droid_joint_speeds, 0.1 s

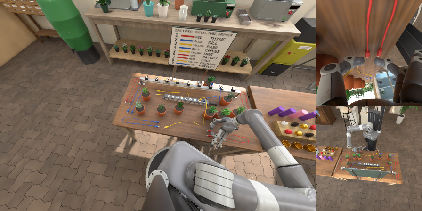R joints 72 100 79 112 141 -103 49, 429 -15 31, -36 38 -85, -89 -41 20, 24, tips 0 -25 158, 30 123 159, 0 23 160, -30 125 157. Torso joints 746. Base. Head 35 61. Camera -6 194 858, 40 28 -87, 57 -82 0

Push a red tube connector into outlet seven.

[-0.02, 0.08, -0.10, -0.08, -0.13, 0.07, -0.09, 0.84, 0.000, 0.000, 0.000, 0.000, 0.000, 0.000, 0.000, 0.000, 0.000, 0.000, 0.000, 0.000, 0.000, 0.000, 0.000, 0.00, 0.00, 0.00]
